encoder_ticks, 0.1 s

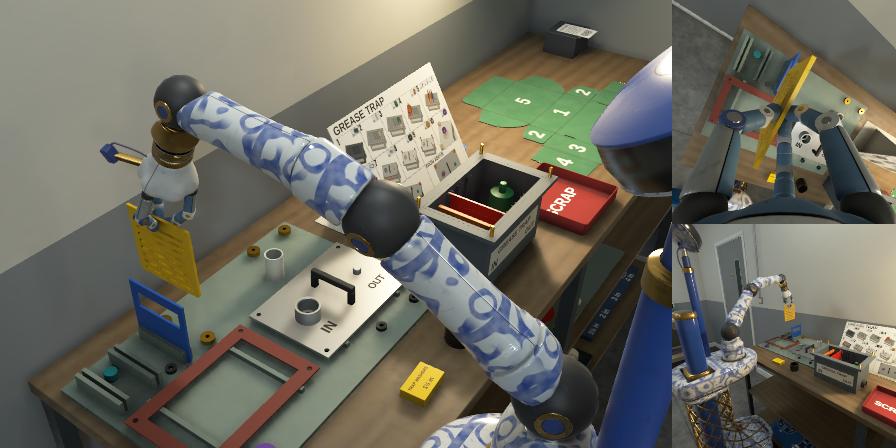R joints -23 41 -31 46 20 76 90, 697 106 349, 36 1 -93, 3 -100 0, 1, tips 0 -11 146, 5 4 145, -6 4 144. Torso joints 578. Base. Camera -134 716 1057, 50 -64 -59, -79 -61 -1
1781,2512,1701,2575,2272,2911,3075,1,0,-11,146,5,4,145,-6,4,144,578,0,0,2048

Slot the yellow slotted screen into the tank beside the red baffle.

1790,2446,1670,2694,2284,2871,2999,2,0,4,137,-9,-9,133,9,-5,133,578,0,0,2048
